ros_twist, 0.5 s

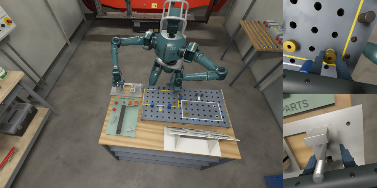R 517 -294 854, 1 0 -100, 38 -93 0, 45. L 350 214 886, 0 0 -100, -93 -38 0, 29. Base. Camera 1129 314 1915, -49 -29 -82, -48 88 -3

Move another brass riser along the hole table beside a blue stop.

right_twist: {linear: {x: 0.000, y: 0.000, z: 0.000}, angular: {x: 0.00, y: 0.00, z: 0.00}}
right_gripper: {position: 0.035}
left_twist: {linear: {x: -0.001, y: -0.002, z: -0.009}, angular: {x: 0.00, y: 0.00, z: 0.00}}
left_gripper: {position: 0.000}
cmd_vel: {linear: {x: 0.000, y: 0.000}, angular: {z: 0.000}}
